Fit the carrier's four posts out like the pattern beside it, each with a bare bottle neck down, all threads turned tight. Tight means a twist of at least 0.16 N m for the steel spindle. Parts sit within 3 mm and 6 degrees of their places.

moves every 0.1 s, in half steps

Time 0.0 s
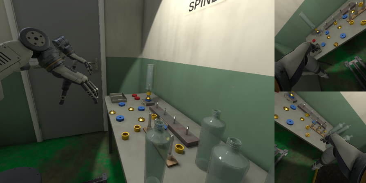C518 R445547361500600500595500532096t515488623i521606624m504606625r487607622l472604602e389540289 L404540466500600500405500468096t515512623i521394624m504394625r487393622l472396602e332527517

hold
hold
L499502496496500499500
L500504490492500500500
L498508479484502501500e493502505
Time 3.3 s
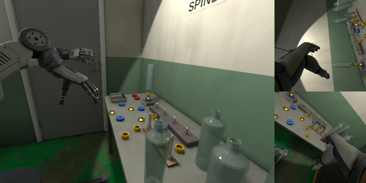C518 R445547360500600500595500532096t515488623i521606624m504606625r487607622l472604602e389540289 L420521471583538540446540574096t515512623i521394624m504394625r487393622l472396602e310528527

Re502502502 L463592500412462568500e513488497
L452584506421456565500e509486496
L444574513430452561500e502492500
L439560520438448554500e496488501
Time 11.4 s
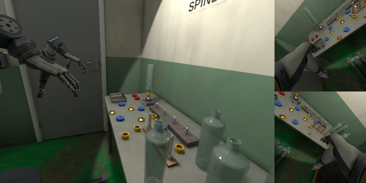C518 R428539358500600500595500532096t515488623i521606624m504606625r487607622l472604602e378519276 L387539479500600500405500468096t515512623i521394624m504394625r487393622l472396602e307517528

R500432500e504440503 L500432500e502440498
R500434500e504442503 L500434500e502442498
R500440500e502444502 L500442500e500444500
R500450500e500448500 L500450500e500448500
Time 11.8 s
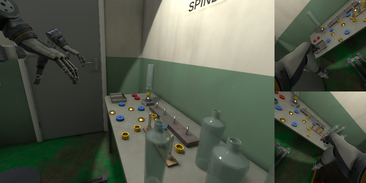C518 R428527358500600500595500532096t515488623i521606624m504606625r487607622l472604602e378508276 L387527479500600500405500468096t515512623i521394624m504394625r487393622l472396602e308506528

R500452500e500448500 L500452500e498450500
R500458500e500456500 L500458500e500456500
R500452500e502454500 L500454500e500454500
R500452500e502450500 L500452500e500452500
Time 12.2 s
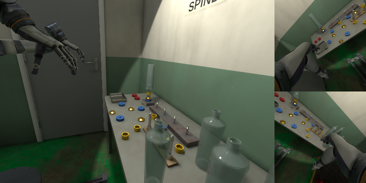C518 R428518358500600500595500532096t515488623i521606624m504606625r487607622l472604602e378499276 L387518479500600500405500468096t515512623i521394624m504394625r487393622l472396602e308497528

R500446500e500446500 L500446500e500446500
R500448500e500446500 L500448500e500446500
R500446500e500446500 L500446500e500446500
R500448500e500446500 L500448500e500448500
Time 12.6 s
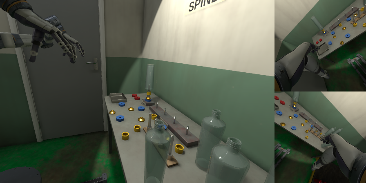C518 R428508358500600500595500532096t515488623i521606624m504606625r487607622l472604602e378489276 L387508479500600500405500468096t515512623i521394624m504394625r487393622l472396602e308487528

R500448500e500448500 L500448500e500448500
R500452500e500448500 L500452500e498448500
R500462500e498454500 L500460500e498454502
R500474500e498464498 L500472500e496464501
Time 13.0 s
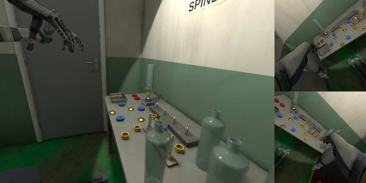C518 R428500358500600500595499532096t515488623i521606624m504606625r487607622l472604602e378479276 L387500479500600500405500468096t515512623i521394624m504394625r487393622l472396602e307477528

R500486500
L500496500
hold
hold
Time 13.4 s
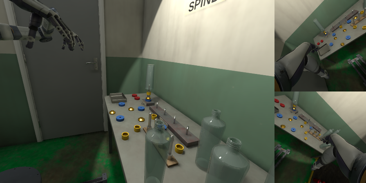C518 R428499358500600500595500532096t515488623i521606624m504606625r487607622l472604602e378477276 L387499479500600500405500468096t515512623i521394624m504394625r487393622l472396602e307475528

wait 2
B501500500
B506500499
B515500496
R504502501500500502500 B525500494
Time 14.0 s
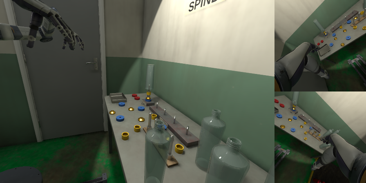C518 R429498358501600500595499532096t515488623i521606624m504606625r487607622l472604602e380477276 L389498479500600500405501468096t515512623i521394624m504394625r487393622l472396602e310475529

B535500492
B543500490
B551501488
B557502487
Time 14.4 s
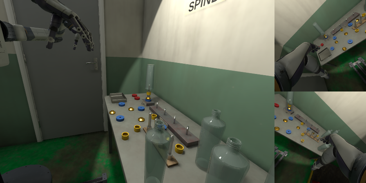C518 R445499360500600500596500529096t515488623i521606624m504606625r487607622l472604602e392477279 L408499482500600500404500471096t515512623i521394624m504394625r487393622l472396602e330475533

B562502486
B567503485
B571504484
B574504483
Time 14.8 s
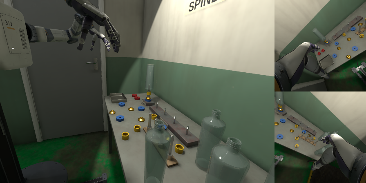C518 R469499363500600500597500525096t515488623i521606624m504606625r487607622l472604602e413477284 L437498486500600500403500475096t515512623i521394624m504394625r487393622l472396602e361475541

B575505483
B573507483
B571507483
B568507484
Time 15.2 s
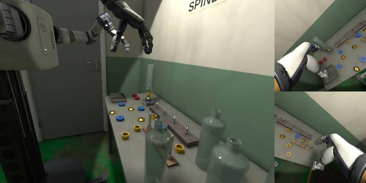C518 R497499366500600500598500520096t515488623i521606624m504606625r487607622l472604602e436477290 L471499491500600500402500480096t515512623i521394624m504394625r487393622l472396602e397475549

B564508485
B560509486
B554508487
B547507489
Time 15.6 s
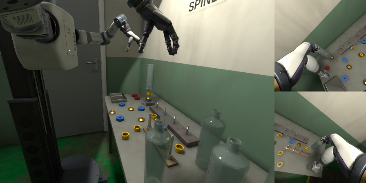C518 R519499369500600500599500516096t515488623i521606624m504606625r487607622l472604602e455477295 L498499494500600500401500484096t515512623i521394624m504394625r487393622l472396602e426475555

B539506491
B530506493
B520504495
B511502497
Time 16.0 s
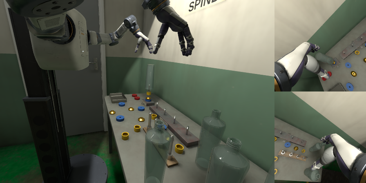C518 R530499370499600500599500514096t515488623i521606624m504606625r487607622l472604602e465477298 L512499496500600500401500486096t515512623i521394624m504394625r487393622l472396602e442475559

hold
hold
R496498498
hold
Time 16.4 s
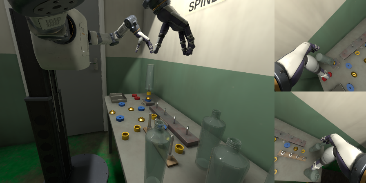C518 R530499370500600500599500514096t515488623i521606624m504606625r487607622l472604602e465477298 L512498496500600500401500486096t515512623i521394624m504394625r487393622l472396602e443475559

hold
hold
hold
hold
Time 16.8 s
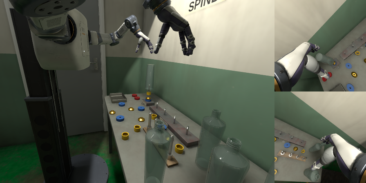C518 R530499370500600500599500514096t515488623i521606624m504606625r487607622l472604602e466477298 L513499496500600500401500486096t515512623i521394624m504394625r487393622l472396602e443475559

hold
Rr500499500
Ri501500500m501500500r500482501l500495503
Ri502500500r501452490l503467506
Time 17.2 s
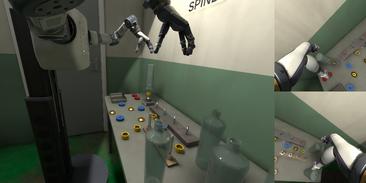C518 R530499370500600500599500514096t515488623i521606624m504606625r487603622l472604603e466477298 L513499496500600500401500486096t515512623i521394624m504394625r487393622l472396602e443475559

Rm502500500r502437461l507440489
Ri502500500r502454449l507441461
Rr502480458l502468454
Rr501497482l501493468
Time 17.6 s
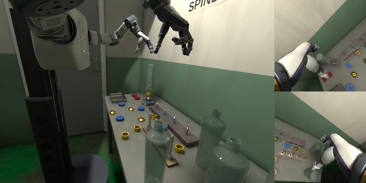C518 R530499370500600500599500514096t515488623i524605624m506606625r490540575l478537573e466477298 L513499496500600500401500486096t515512623i521394624m504394625r487393622l472396602e443475559

Rl501501490
R500498500t500504501i500494501m500495500r500500495l501501495 L500498500
R498488502t500512501i500486501m500488500 L500486500
R496478506t500511501m500488500 L498474502
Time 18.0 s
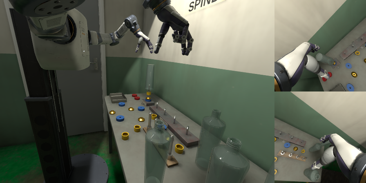C518 R530498370500600500599500514093t515492624i524599626m506601625r490540567l479539560e466477298 L513498496500600500401500486096t515512623i521394624m504394625r487393622l472396602e443475559

R490488514t500506500i500495500m500490500 L494482510
R484510522t500505500i500498500 L488504518
R477534528t500507501i500497500 L477532532
R473546534t500503500i500499500 L469552543
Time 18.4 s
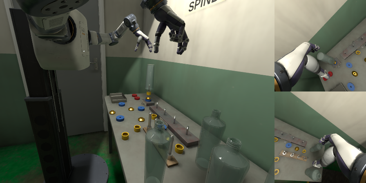C518 R528499373500600500599500514075t515502624i524591626m506592625r490540566l479540559e467477299 L511497499500600500401500486096t515512623i521394624m504394625r487393622l472396602e440475561

R465564545 L461574559
R455580557i500501500 L453590569
R447596567 L449596575
R443602571 L449596575
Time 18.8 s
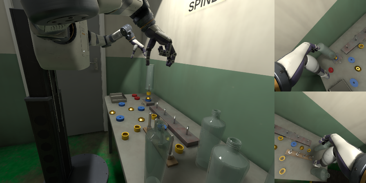C518 R520513383500600500599500514074t515502624i524591626m506592625r490540566l479540559e470481301 L502513511500600500401500486096t515512623i521394624m504394625r487393622l472396602e421481566

R441608573e547536539 L455584565
R443608573e555540549 L463570553
R443608575 L473552538
R443610575 L481544528
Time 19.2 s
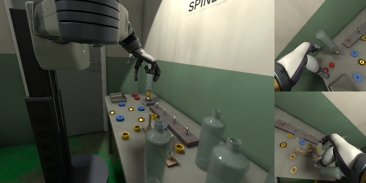C518 R509533397500600500599500514074t515502624i524591626m506592625r490540566l479540559e480489310 L495527522500600500401500486096t515512623i521394624m504394625r487393622l472396602e403481568

R441610575 L490540516
R441610575 L496542508
R441608575 L498532502
R441608575e530588595
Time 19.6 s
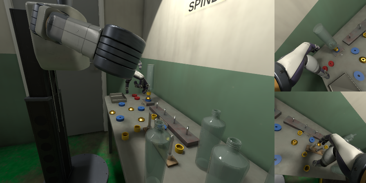C518 R499551409500600500599500514074t515502624i524591626m506592625r490540566l479540559e489505325 L493534524500600500401500486096t515512623i521394624m504394625r487393622l472396602e400482567

R443608573e518586594
R443608573e506586594
R441608573e494588592
R445600571e486580588
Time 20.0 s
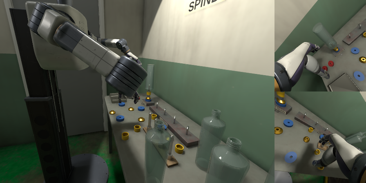C518 R487574425500600500599500514074t515502624i524591626m506592625r490540566l479540559e491521343 L493535524500600500401500486096t515512623i521394624m504394625r487393622l472396602e400481567

R451590563e483568576
R457578553e479558564
R465562543e481544550
R471552535e481536540
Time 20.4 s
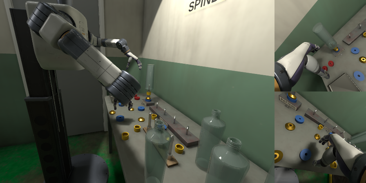C518 R478589435500600500599500514074t515502624i524591626m506592625r490540566l479540559e487533356 L493535524500600500401500486096t515512623i521394624m504394625r487393622l472396602e400481567

R479546528e483528532
R484548520e484524522
R492548512e486518514
R494550506e486516508
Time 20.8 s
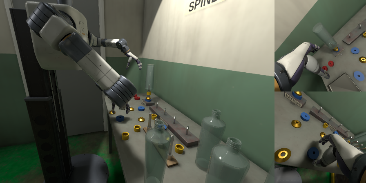C518 R475598439500600500599500514074t515502624i524591626m506592625r490540566l479540559e484538361 L493535524500600500401500486096t515512623i521394624m504394625r487393622l472396602e400481567

R498536502
hold
hold
hold
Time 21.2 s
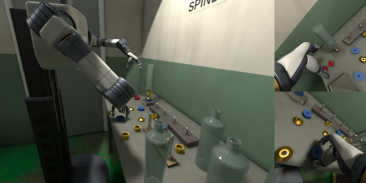C518 R475603440500600500599500514074t515502624i524591626m506592625r490540566l479540559e483539361 L493535524500600500401500486096t515512623i521394624m504394625r487393622l472396602e400481567

R502516498t500505500i500496500m500495500
R504532498t500506500
R504536498i500495500m500495500
R502524500t500505500i500495500m500495500
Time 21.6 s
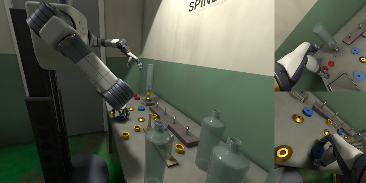C518 R475608439500600500599500514064t515508624i524587625m506586625r490540566l479540559e482540361 L493535524500600500401500486096t515512623i521394624m504394625r487393622l472396602e400481567

R500512500t500505500i500495500m500495500
R500506500t500505500i500495500m500495500
Rt500505500i500495500m500495500
Rt499504500i500495500m500495500
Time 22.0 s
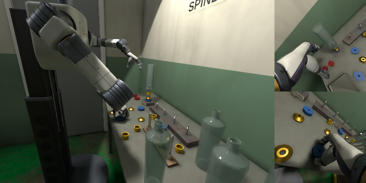C518 R475609440500600500599500514052t515513624i524580625m506580625r490540566l479540559e481541361 L493535524500600500401500486096t515512623i521394624m504394625r487393622l472396602e400481567

Rt499504500i500495500m500495500
Rt500499500i500499500m500495500
Rm501500500
Rt501514498i499494499m500494498r500501499l500500499
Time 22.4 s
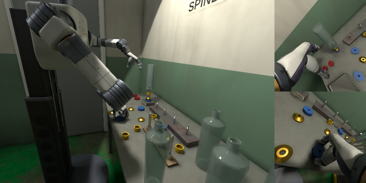C518 R475609439500600500599500514051t515512624i524579626m506577626r490540566l479540559e481541361 L493535524500600500401500486096t515512623i521394624m504394625r487393622l472396602e400481567

Rt502530494i499486497m500489496r500500497l500500497
R500488500t503539489i498481496m499483494
R500470500t503536490r500500497e512490500
R502442500t503537489i498480496m499482495r500500497l501501498e520482498
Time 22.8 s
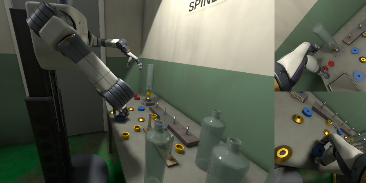C518 R475606439500600500599500514046t515516624i523577625m506576625r490540563l479540556e482540361 L493535524500600500401500486096t515512623i521394624m504394625r487393622l472396602e400481567

R502420500r500500497l501501498e524474498
R506396498r500500497l501501498e528468497
R510376496r500500497l500500498e532460497
R520366490e536452493
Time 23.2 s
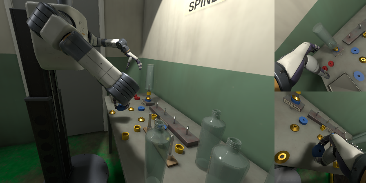C518 R477586439500600500599500514046t515516624i523577625m505576625r490540559l479541554e487534360 L493535524500600500401500486096t515512623i521394624m504394625r487393622l472396602e400481567

R532366485r500501497l500500498e538444489
R544386479e534444477
R554414473e527448462
R559448471r499501499l500501499e517456454
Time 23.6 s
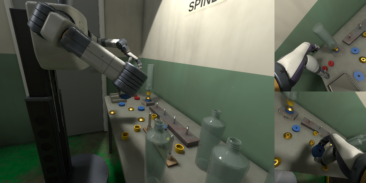C518 R485566435500600500599500514046t515516624i523577625m505576625r490541557l479541552e493524356 L493535524500600500401500486096t515512623i521394624m504394625r487393622l472396602e400481567

R554476473e509466452
R550496475e501474454
R552506475r500502499e497478452
R567510467e493474444
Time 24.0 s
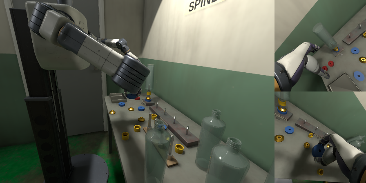C518 R495565430500600500599500514046t515516624i523577625m505576625r490542556l478542551e494519348 L493535524500600500401500486096t515512623i521394624m504394625r487393622l472396602e400481567

R585514458e489470434
R605518448e485466426
R621520440e481466428
R629520436e481466438
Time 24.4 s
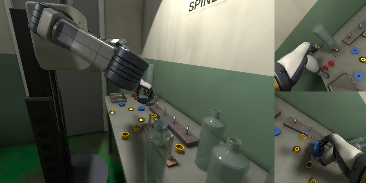C518 R512568422500600500599501514046t515516624i523577625m505576625r490543556l478542551e492513335 L493535524500600500401500486096t515512623i521394624m504394625r487393622l472396602e400481567

R633520434e483468448
R633520434e489472462
R631522436e492480474
R629520436e498484486
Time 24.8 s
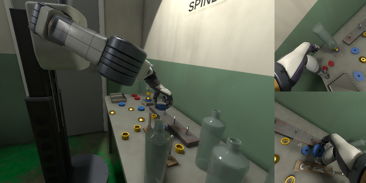C518 R540572409499600500599501514046t515516624i523577625m505576625r490543556l478542551e490507327 L493535524500600500401500486096t515512623i521394624m504394625r487393622l472396602e400481567

R627520438e502488496
R617518442e506490504
R603516450e508494510
R583512459e510496514
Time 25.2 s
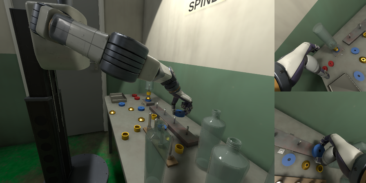C518 R561575398499600500599501514046t515516624i523577625m505576625r490543556l478542551e491505328 L493535524500600500401500486096t515512623i521394624m504394625r487393622l472396602e400481567

R563510471500500498500e510498514
R548516477
R536528483
R526542486
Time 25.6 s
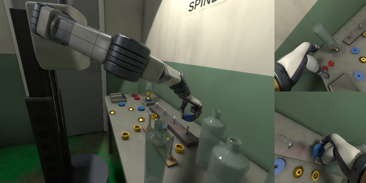C518 R570579394500600500599500514046t515516624i523577625m505576625r490543556l478542551e492506331 L493535524500600500401500486096t515512623i521394624m504394625r487393622l472396602e400481567

R514552494
R506546496
R502526500
hold
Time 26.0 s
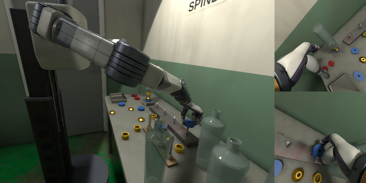C518 R572586393500600500599500514046t515516624i523577625m505576625r490543556l478542551e492510333 L493535524500600500401500486096t515512623i521394624m504394625r487393622l472396602e400481567

hold
hold
R498500500t502537489i499481496
R496504498502500500500
R496508498
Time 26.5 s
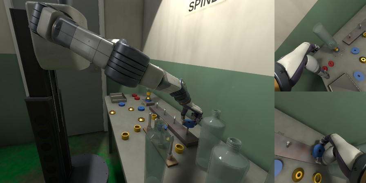C518 R571587393500600501599500514046t514516624i524577625m506576625r490543556l478542551e492510333 L493535524500600500401500486096t515512623i521394624m504394625r487393622l472396602e400481567

R498510500
R500514500
R500520502
R498534500
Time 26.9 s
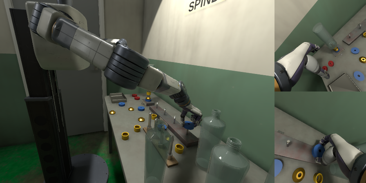C518 R571590393500600501599500514046t514516624i524577625m506576625r490543556l478542551e492511334 L493535524500600500401500486096t515512623i521394624m504394625r487393622l472396602e400481567

R498546500
R500554500
R500556500e502522524
R500542500
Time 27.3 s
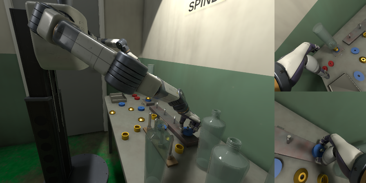C518 R571599393500600501599500514046t514516624i524577625m506576625r490543556l478542551e491516337 L493534524500600500401500486096t515512623i521394624m504394625r487393622l472396602e400481567

R500524500
R500508500
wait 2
Rt502519497i499490499m500490498
R500498500t501500500i500499500m500499500
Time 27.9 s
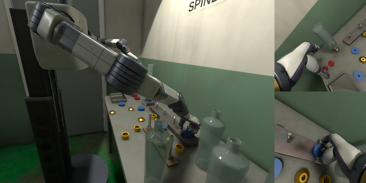C518 R571601393500600501599500514046t514516624i524577625m506577625r490543556l478542551e491517339 L493535524500600500401500486096t515512623i521394624m504394625r487393622l472396602e400481567

R500496500t500498500i500502500m500502500
R500490500t500496500i500504500m500504500
R500476500t500490500i500511500m500511500r500499502l500499501
R500458498t501485500i500516500m500515500r500497503l500498504
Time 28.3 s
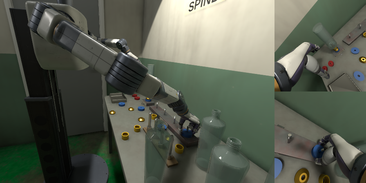C518 R571599393500600501599500514056t514511624i524582625m506581626r490543556l478541551e491516338 L493535524500600500401500486096t515512623i521394624m504394625r487393622l472396602e400481567

R500434498t501490500i500510500m500510500r500498506l500499503
R500418500t501496500i500503500r500499504l501499505
R498408502500504500500l501499504e505456472
R494418504500506502500t500501500r500501504l501499504e506456478
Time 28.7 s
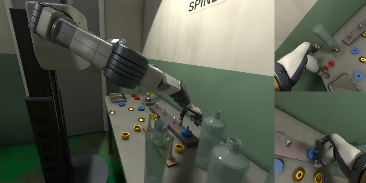C518 R571586393500600501599499513075t515501624i524592626m506592626r490541561l479539557e492510333 L493535524500600500401500486096t515512623i521394624m504394625r487393622l472396602e400481567

R492438508500512502500t500501500e506472490
R488464510500516502500r500500502l500500502e504488498
R486490512500520500500r500500502
R482506514500524500500r500499501
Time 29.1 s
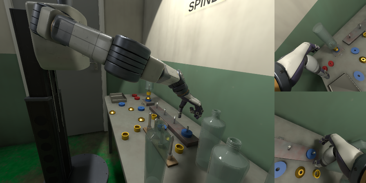C518 R569577394500600501600500505075t515502624i524591626m506592626r490541565l479539559e492506331 L493535524500600500401500486096t515512623i521394624m504394625r487393622l472396602e400481567

R476518520500532500500
R468524527498542500500r500499501
R459530535498552500500
R451534539498562500500
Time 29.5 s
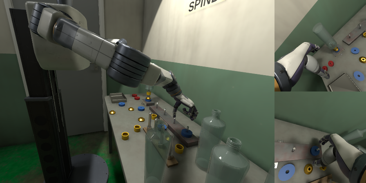C518 R564580398500600501599500483074t515502624i524591626m506592626r490540566l478539560e493511337 L493534524500600500401500486096t515512623i521394624m504394625r487393622l472396602e400481567

R449536539500566500500e511540568
R449536541500568500500e509540576
R449538541500568500500e507540582
R447538541500568502500
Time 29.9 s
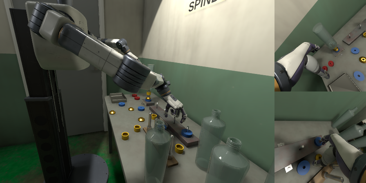C518 R555587405501600501583500444074t515502624i524591626m506592626r490540566l479539560e495519350 L493534524500600500401500486096t515512623i521394624m504394625r487393622l472396602e400481567

R451534537498564502500
R457530533498556502500
R466524527498546500500
R472522519500536500500
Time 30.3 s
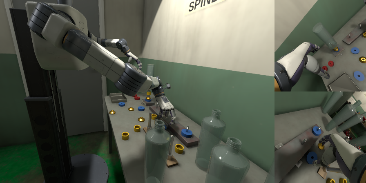C518 R545594413500600500552500414074t515502624i524591626m506592626r490540566l479539560e493526364 L493535524500600500401500486096t515512623i521394624m504394625r487393622l472396602e400481567

R482522514500526500500
R486528512500518500500
R494538508500510500500
R496542504
